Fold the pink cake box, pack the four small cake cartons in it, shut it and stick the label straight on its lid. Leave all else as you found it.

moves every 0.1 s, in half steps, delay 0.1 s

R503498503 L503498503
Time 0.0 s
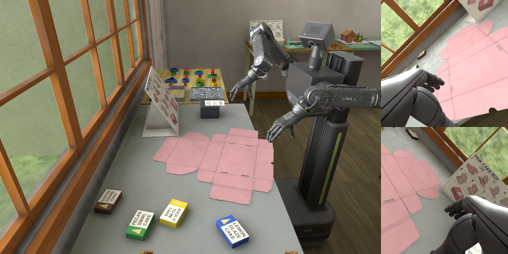C529 R567632564500600500400500491080t513490603i518589604m503590605r489590602l476588586e601563638 L591636475500600500600500509081t513510603i518411604m503411605r489410602l476412586e689595468

R503494503 L501492501
R503480503e499482499 L501480501e499482499
R501462501e499464499 L501462501e499464499
R501444501e499448499 L503444503e500448500
R503436503e501444499 L503434503e499446499
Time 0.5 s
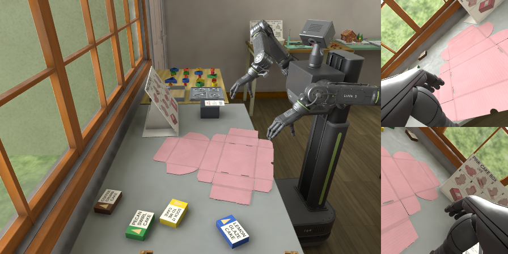C529 R567627564500600500400500491080t513490603i518589604m503590605r489590602l476588586e601561639 L591632475500600500600500509081t513510603i518411604m503411605r489410602l476412586e689592468

R503436503e501444499 L503436503e499446499
R503440503e500446500 L503440503e499446499
R501452501e497448497 L501450501e500446500
R501466501e496458496 L501466501e500454500
hold
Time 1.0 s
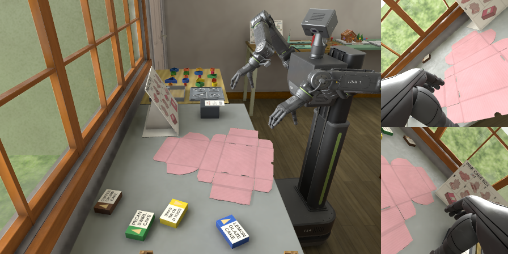C529 R567615564500600500400500491080t513490603i518589604m503590605r489590602l476588586e601549639 L591620475500600500600500509081t513510603i518411604m503411605r489410602l476412586e689580468

hold
hold
hold
hold
B499501499
B498506498
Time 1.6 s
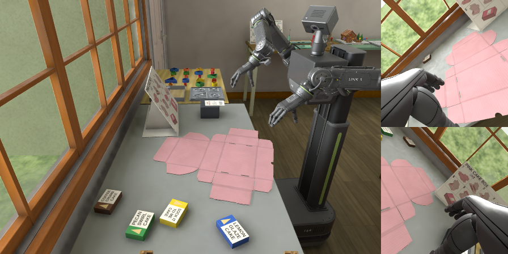C529 R567614564500600500400500491080t513490603i518589604m503590605r489590602l476588586e600546638 L591619475500600500600500509081t513510603i518411604m503411605r489410602l476412586e689577468

B496512496
B494519493
B491525490
B489531488
B487537486
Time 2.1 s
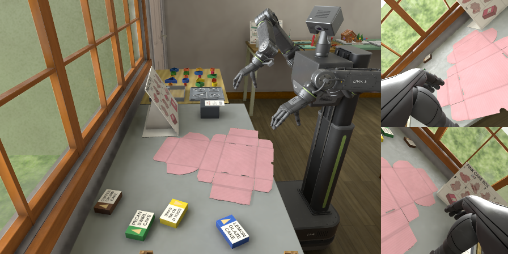C529 R570614558501600500400501494080t513490603i518589604m503590605r489590602l476588586e605545632 L592619469500600500600500506081t513510603i518411604m503411605r489410602l476412586e690577461

B485542484
R501500501 L501498501 B483547482
B482551481
B482555480
B481558478
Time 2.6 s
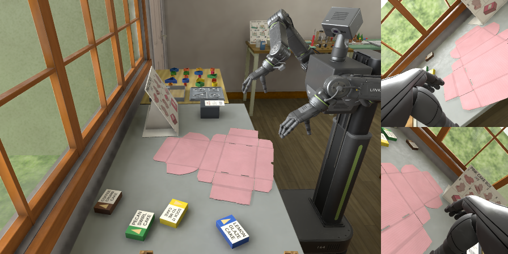C529 R579614541500600500400500500080t513490603i518589604m503590605r489590602l476588586e617546614 L595619451500600500600500500081t513510603i518411604m503411605r489410602l476412586e691577438

B479560477
B478562476
B478564476
B478565475
B478565475
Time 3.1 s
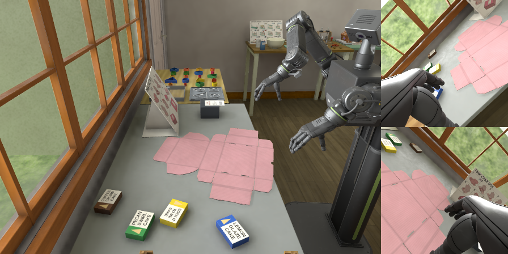C529 R588614518500600500400500509080t513490603i518589604m503590605r489590602l476588586e633546588 L597619426500600500600500491081t513510603i518411604m503411605r489410602l476412586e691577405

B478564476
B479563477
B480561477
L503498503 B480558478
B481554479
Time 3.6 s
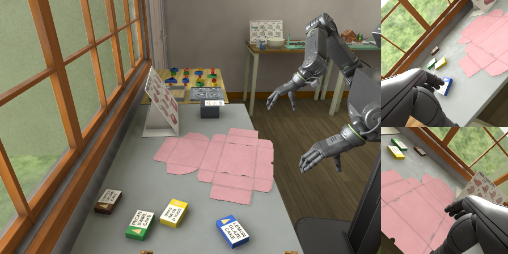C529 R595614493500600500402500518080t513490603i518589604m503590605r489590602l476588586e646546559 L596619401500600500598500482081t513510603i518411604m503411605r489410602l476412586e688577371

B482550481
B484546482
B486542484
B488537486
B489531489
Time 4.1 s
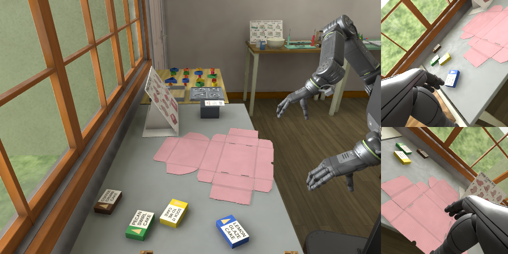C529 R600614474500600500403500524080t513490603i518589604m503590605r489590602l476588586e655546535 L594619382500600500597500476081t513510603i518411604m503411605r489410602l476412586e684577345

B491524491
B493518493
B496512495
hold
hold
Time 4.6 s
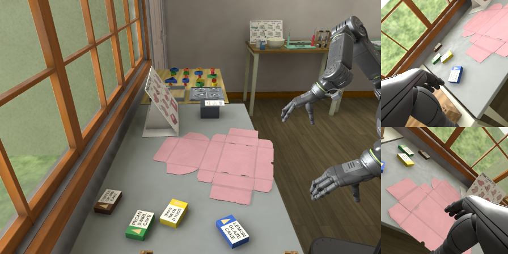C529 R601614466500600500404500527080t513490603i518589604m503590605r489590602l476588586e659546524 L593619374500600500596500473081t513510603i518411604m503411605r489410602l476412586e681577333

hold
hold
hold
hold
hold
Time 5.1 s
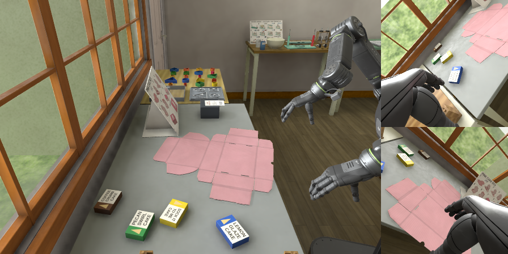C529 R601614466500600500404500527080t513490603i518589604m503590605r489590602l476588586e658546524 L592619374500600500596500473081t513510603i518411604m503411605r489410602l476412586e681577333

hold
hold
hold
hold
hold
Lt500502500i500497499m500499500
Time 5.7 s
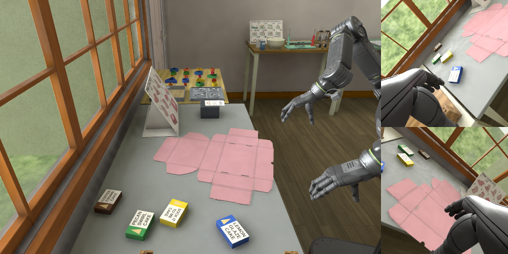C529 R601614466500600500404500527080t513490603i518589604m503590605r489590602l476588586e658546524 L592619374500600500596500473081t513510603i518411604m503411605r489410602l476412586e681577333

Lt500508496i500491495m500494497r500497499l500499499
Lt499514492i500485491m500490494r500490495l499494496
Lt498516489i500484489m500483489r500487492l499491493
Lt500513490i500485489m500487491r500486490l498485486
Lt500508493i500490491m500491493
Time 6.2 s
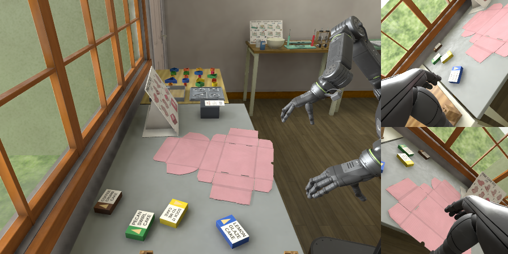C529 R601614466500600500404500527080t513490603i518589604m503590605r489590602l476588586e658546524 L592619374500600500596500473081t511525594i518398598m503397597r489399596l476407582e681577333

Li500497496m500494495r500493494l499492492
Lt500502498i500498496r500495495
Lt501501499m500498498l499497496
Ll499497496
L499498501501500501500r500499500
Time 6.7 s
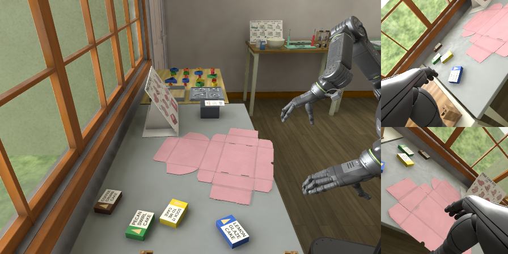C529 R601614466500600500404500527080t513490603i518589604m503590605r489590602l476588586e658546524 L592619374500600500596500473081t512531589i518391590m503389591r489389588l475397573e681577333

L486500502504500504500
L465500503508502509500
L439504505512504513500e454544489
L415508508516504518500e434562488
L391516515522504521500e417580490
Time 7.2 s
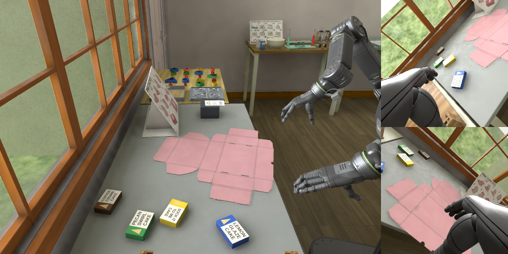C529 R601614466500600500404500527080t513490603i518589604m503590605r489590602l476588586e658546524 L585619375495600506596506472081t513531589i518390590m503389591r489389588l474396571e677580332

L370524523525504523500e397590501
L354534538525506526500
L344546556522506526500
L339556577520506525500
L340566601518506525500e357596576
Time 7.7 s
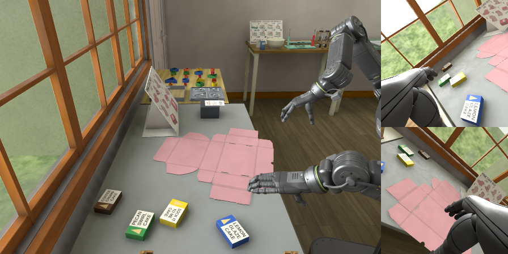C529 R601614466500600500404500527080t513490603i518589604m503590605r489590602l476588586e658545524 L554626382480595524592527471081t513531589i518390590m503389591r489389588l474396571e655599334

L346572628513508523500e359588599
L358572652508510523500e363574620
L375568674502512523500e375566636
L398562686498514524500e392554645
L420554693494514522500e409540648
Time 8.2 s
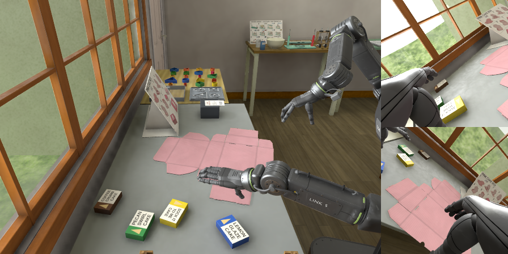C529 R601614466500600500404500527080t513490603i518589604m503590605r489590602l476588586e659545524 L522641412469589533584542467081t513531589i518390590m503389591r489389588l474396571e625618355

L441542689491514522500e426526646
L460530677489514521500
L476518656489512518500
L487512630491512517500
L497506599493508512500
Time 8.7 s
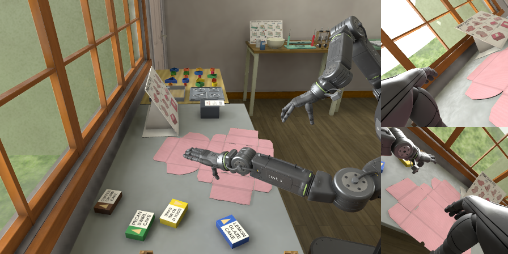C529 R601614466500600500404500527080t513490603i518589604m503590605r489590602l476588586e659545524 L510650449460586532574551455081t513531589i518390590m503389591r489389588l474396571e610624384

L501502565495506510500
L503500535
hold
hold
hold
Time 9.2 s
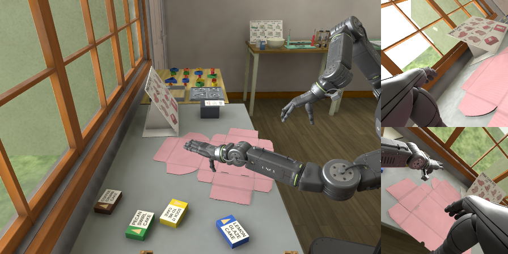C529 R601614466500600500404500527080t513490603i518589604m503590605r489590602l476588586e659545524 L510651460457585531569553451081t513531589i518390590m503389591r489389588l474396571e607624395

hold
hold
L506496500
L508494500
hold
L507496502
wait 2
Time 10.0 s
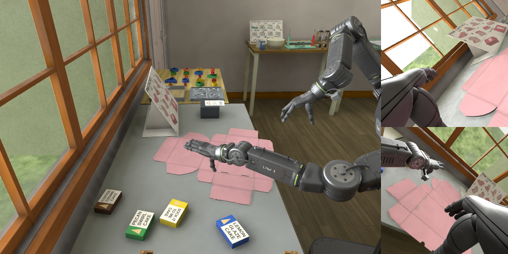C529 R601614466500600500404500527080t513490603i518589604m503590605r489590602l476588586e659545524 L510650460457585531569553451081t513531589i518390590m503389591r489389588l474396571e608624394

R514516500486508488500 Lt500498502i500503502m500503502r500504503l501503504
R527534497468518475500 Lt500492507i500509507m500508507r500509507l502508508
R543552490446532457500 Lt500489509i500512509m500512509r500513509l502511510
R550558483430544445500 Lt500490507i500512508m500512508r500512509l501511509
R549548476420554438500 Lt500493504i500512508m500512508r500512508l500509507
R542532472419558436500e478580578 Lt500496502i500510506m500510506r500505503l500505504
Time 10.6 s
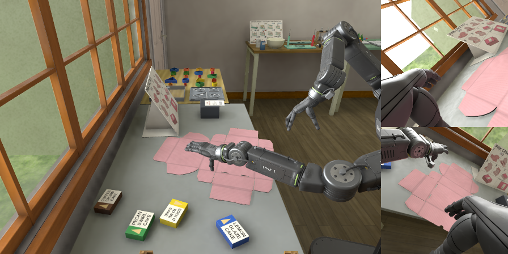C529 R607621464519594473412529538080t513490603i518589604m503590605r489590602l476588586e655552532 L510650460457585531569553451081t513522597i518401598m503401599r489401597l476406581e608624394

R526512470419564436500e485580574 Lt500496502i500505503m500504503r500506503l500503502
R512496469420566438500e491580569 Lt500495503i500504501m500503501
R494480476420570438500e494584566 Lt500494503i500501500
R475470482423572438500e499580561 Lt500497500i500505502m500504501
R456460494423574438500e502578555 Lt500501500i500500501m500501501l500499500
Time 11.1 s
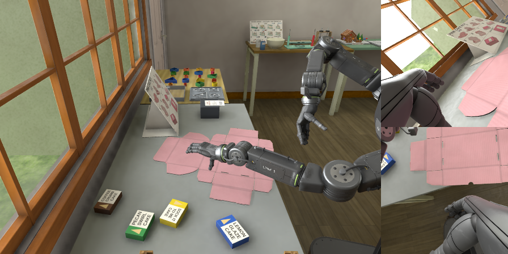C529 R612623455525547416458584534080t513490603i518589604m503590605r489590602l476588586e651569547 L510650460457585531569553451081t513514602i517411604m503409605r489409602l476412585e608624394

R442456505426574438500 Lt500496502l500500501
R427454519426574438500 Lt500485504i500505501m500504500
R415454533428574438500 Lt500497501i500498499m500500499
R404458549427574437500 Lm500499500
R397462563427574437500
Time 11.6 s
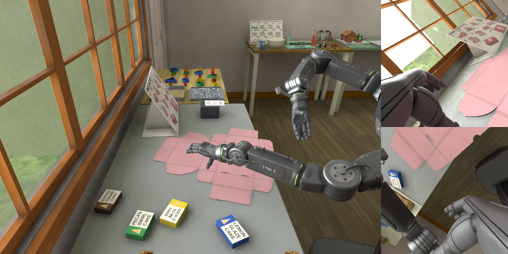C529 R598612456480491402511599489080t513490603i518589604m503590605r489590602l476588586e653584558 L510650460457585531569553451076t513504605i517417606m503413605r489410602l476412586e608624394

R391470580427574437500
R388478594427572437500
R390488608426572435500
R391498618426570435500
R397512630423568435500
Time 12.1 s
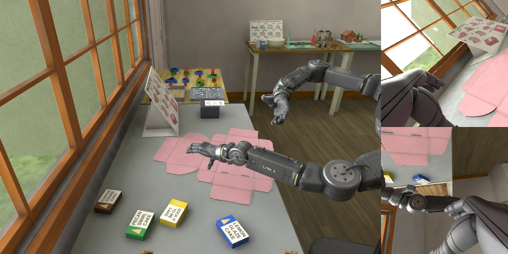C529 R572605474425471441530564430080t513490603i518589604m503590605r489590602l476588586e656598564 L510650460457585531569553451081t513510603i517414605m503410606r489410602l476412586e608624394

R401524637421566437500
R410536641420564435500
R419546642419564436500
R429558641417562438500
R439568639416560439500
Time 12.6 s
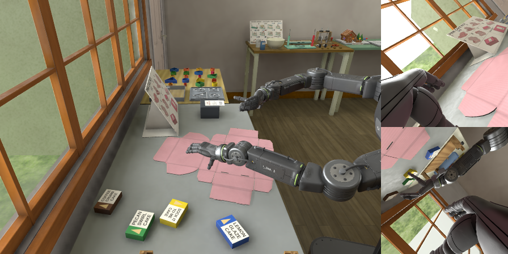C529 R550612505400499497503502400080t513490603i518589604m503590605r489590602l476588586e658607565 L510650460457585531569553451081t513510603i517414605m503410606r489410602l476412586e608624394

R449574633413558439500
R458580627411556440500
R466584616409554443500
R474586607407552445500
R480584593408550449500
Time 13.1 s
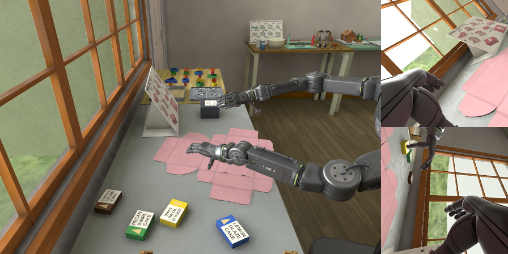C529 R538630535416551521452452427080t513490603i518589604m503590605r489590602l476588586e657611564 L510650460457585531569553451081t513510603i517414605m503410606r489410602l476412586e608624394

R486580582410548453500
R491566563422542461500
R494548549436536470500
R496520534461524482500
R501502518
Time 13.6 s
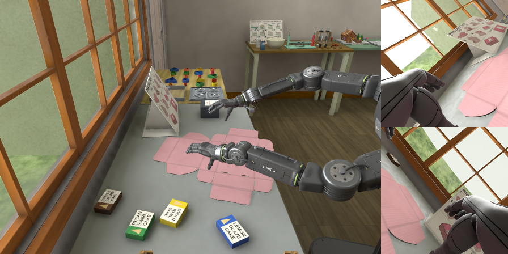C529 R536649551444583500418445484080t513490603i518589604m503590605r489590602l476588586e650603558 L510650460457585531569553451081t513510603i517414605m503410606r489410602l476412586e608624394

hold
R506498500500502500500
hold
hold
hold
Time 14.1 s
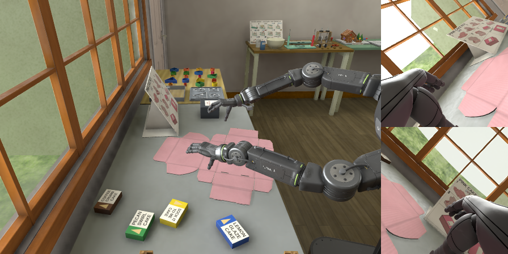C529 R535650553447585496416447493080t513490603i518589604m503590605r489590602l476588586e648599555 L510650460457585531569553451081t513510603i517413605m503410606r489410602l476412586e608624394

hold
hold
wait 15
R506538489 L504538493
R508576482 L505576487500502500500
R511592482 L503592486
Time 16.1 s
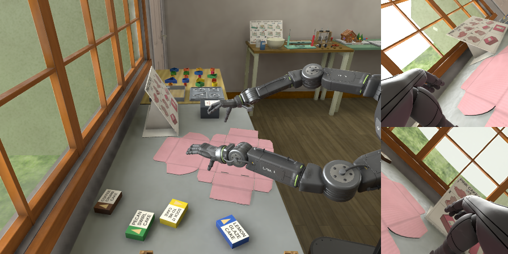C529 R535653553447585496416447493080t513490603i518589604m503590605r489590602l476588586e648600555 L510653460457585531569553451081t513510603i517412605m503410606r489410602l476412586e608625394

R510578488500502500500 L503578489
R509554492 L504552493
R509536495 L507534496
R507518496 L507516496
L507506499
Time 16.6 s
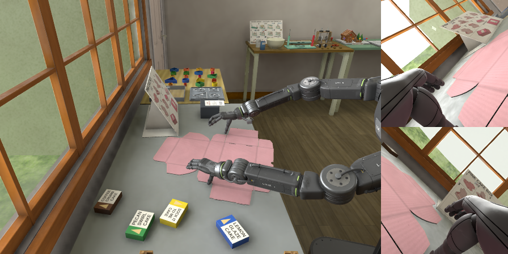C529 R536668551447585496415447493080t513490603i518589604m503590605r489590602l476588586e649616554 L510667458457585532569553451081t513510603i517412605m503410606r489410602l476412586e610631398

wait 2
Lt500502500
hold
Lt500503499
Rt501499500
B500497503
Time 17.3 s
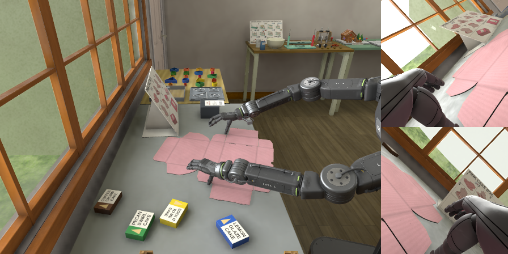C529 R536668551447585496415447493080t512490603i518589604m503590605r489590602l476588586e648616553 L510667458457585531569553451081t513509604i517412605m503410606r489410602l476412586e610631398

Rt501498500 B501487512
Lt500504498 B503472526
L507502504499500501500 B505457539
Lt497507497 B506448548
Rt500502501 Lt499507498 B507444551
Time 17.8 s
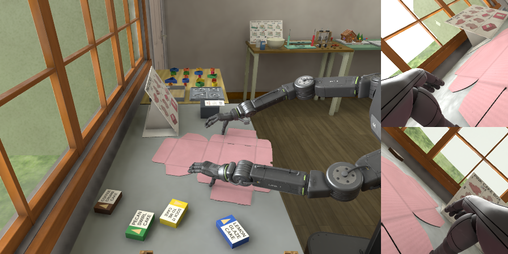C529 R530668548448585492416447486080t513487602i518589604m503590605r489590602l476588586e643616559 L512668453455585527573553457081t514506603i517412605m503410606r489410602l476412586e615631402

Rt500503501 L506502500t499506498 B507445550
Rt500504501 Lt499504499 B506451544
Rt500504501 Lt499503499 B504463534
Lt500502500 B502478521
hold
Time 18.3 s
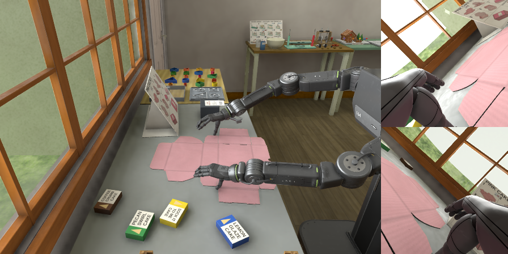C529 R521668545450585483419448473080t512488603i518589604m503590605r489590602l476588586e629616573 L518668449451585519579553468081t512507603i517412605m503410606r489410602l476412586e628631413

Lt501502500
Rt501503501 Lt500502499
Rt502502501 Lt498502499
Lt496502499
Rt502501501
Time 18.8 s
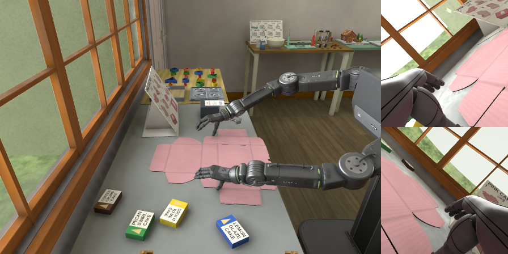C529 R520668543450585483420447473080t512491603i518589604m503590605r489590602l476588586e628616574 L518668447451585520579553469081t516505604i517412605m503410606r489410602l476412586e629631414

Lt497501500
Lt497501500
Rt500499499
Rt500498499
hold
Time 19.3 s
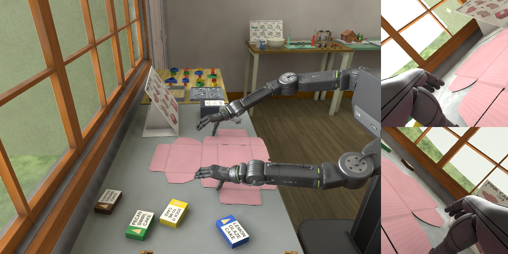C529 R520668543450585483420447473080t513491604i518589604m503590605r489590602l476588586e628616574 L518668447451585519579553469081t514505604i517412605m503410606r489410602l476412586e629631414

hold
Rt499499500 L504498502500500500500
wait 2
L506498500
Rt500499500
hold
